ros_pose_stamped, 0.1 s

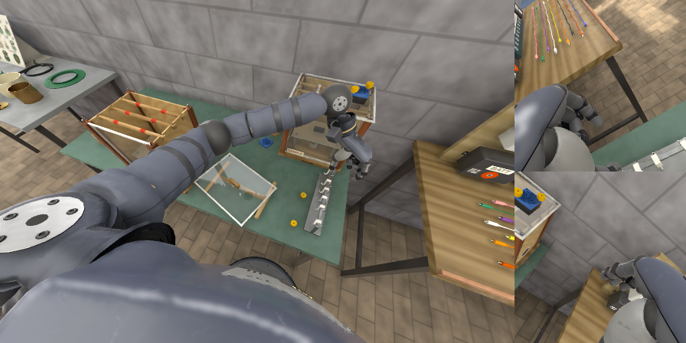R 497 -356 1274, 0 0 -100, 100 0 0, 96, tips 15 -12 123, 21 106 124, 4 106 125, -13 107 122, -28 104 102. L 470 -119 983, -16 1 -99, 4 100 0, 30, tips 15 -16 124, 15 -78 125, 6 -44 74, -10 -40 66, -22 -39 60. Base. Head 21 56. Camera 116 25 1417, 52 20 -83, 36 -93 0
right_pose: {position: {x: 0.4965, y: -0.3555, z: 1.2738}, orientation: {x: -0.707, y: -0.707, z: 0.000, w: 0.000}}
right_gripper: {position: 0.0960}
right_thumb: {thumb_x: 0.0150, thumb_y: -0.0121, thumb_z: 0.1231}
right_index: {index_x: 0.0211, index_y: 0.1057, index_z: 0.1242}
right_middle: {middle_x: 0.0040, middle_y: 0.1063, middle_z: 0.1253}
right_ring: {ring_x: -0.0125, ring_y: 0.1067, ring_z: 0.1216}
right_little: {little_x: -0.0281, little_y: 0.1044, little_z: 0.1022}
left_pose: {position: {x: 0.4703, y: -0.1188, z: 0.9828}, orientation: {x: -0.020, y: -0.997, z: -0.002, w: 0.079}}
left_gripper: {position: 0.0298}
left_thumb: {thumb_x: 0.0150, thumb_y: -0.0160, thumb_z: 0.1242}
left_index: {index_x: 0.0151, index_y: -0.0781, index_z: 0.1253}
left_middle: {middle_x: 0.0060, middle_y: -0.0436, middle_z: 0.0743}
left_ring: {ring_x: -0.0102, ring_y: -0.0403, ring_z: 0.0661}
left_little: {little_x: -0.0216, little_y: -0.0392, little_z: 0.0595}
base: {forward: 0.0000, left: 0.0000, turn_left: 0.000}
head: {pan: 0.365, tilt: 0.985}

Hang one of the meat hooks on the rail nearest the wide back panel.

right_pose: {position: {x: 0.4964, y: -0.3553, z: 1.2738}, orientation: {x: -0.707, y: -0.707, z: 0.000, w: 0.000}}
right_thumb: {thumb_x: 0.0149, thumb_y: -0.0120, thumb_z: 0.1231}
left_pose: {position: {x: 0.4750, y: -0.1190, z: 0.9319}, orientation: {x: -0.020, y: -0.994, z: 0.000, w: 0.107}}
left_gripper: {position: 0.0172}
left_thumb: {thumb_x: 0.0150, thumb_y: -0.0190, thumb_z: 0.1242}
left_index: {index_x: 0.0151, index_y: -0.0741, index_z: 0.1253}
left_middle: {middle_x: 0.0070, middle_y: -0.0436, middle_z: 0.0743}
left_ring: {ring_x: -0.0092, ring_y: -0.0403, ring_z: 0.0661}
left_little: {little_x: -0.0206, little_y: -0.0392, little_z: 0.0595}
head: {pan: 0.363, tilt: 0.984}
